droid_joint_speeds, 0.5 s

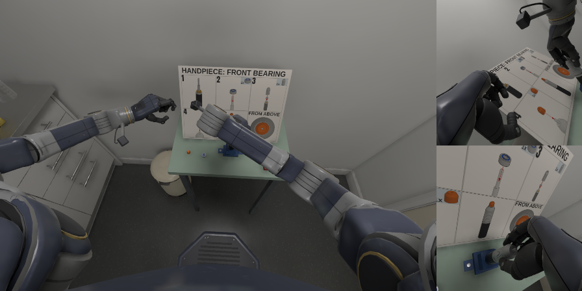R joints 1 43 -61 83 0 -108 92, 499 -28 117, 0 0 -100, 76 -65 0, 19, tips 16 29 124, 21 64 126, 4 63 125, -12 59 122, -28 61 109. L joints 61 73 -119 67 14 49 53, 560 203 162, 37 -60 -71, -37 60 -71, 16, tips 17 -25 106, 17 -69 108, 6 -43 75, -10 -40 66, -22 -39 59. Torso joints 696. Base. Head 3 58. Camera 103 7 693, 52 2 -85, 5 -100 0

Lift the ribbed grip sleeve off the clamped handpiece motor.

[0.97, -0.02, -0.53, 0.45, 0.74, 1.17, -1.89, 0.95, 0.000, 0.003, -0.001, -0.001, -0.004, 0.000, 0.001, -0.002, 0.000, 0.000, -0.003, 0.000, 0.000, 0.000, 0.000, 0.00, 0.00, 0.00, -0.01, 0.00, 0.01, 0.00, 0.83, 0.000, 0.000, 0.000, 0.000, 0.000, 0.000, 0.000, 0.000, 0.000, 0.000, 0.000, 0.000, 0.000, 0.000, 0.000, -0.001, 0.000, 0.000, 0.000, 0.00, 0.00]
